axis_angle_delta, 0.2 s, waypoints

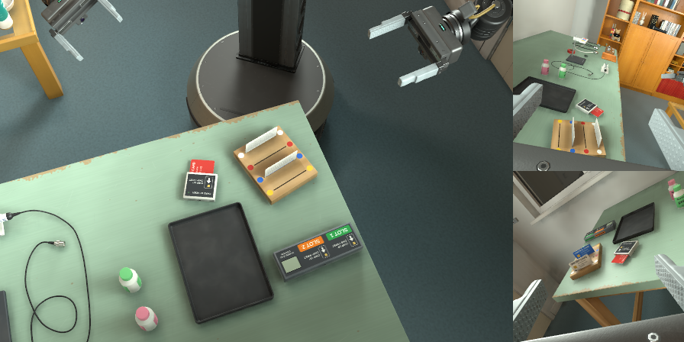R 529 -213 192, 47 87 -14, 81 -49 -34, 110. L 474 400 291, 65 -76 -10, -76 -65 5, 110. Camera 1207 369 1105, -45 -14 -88, -31 95 0

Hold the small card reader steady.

right position: 4.2 9.6 -1.9; rotation: -0.71 0.46 -0.54 20.9
left position: 5.0 -9.3 -4.5; rotation: -0.29 0.91 0.28 19.9
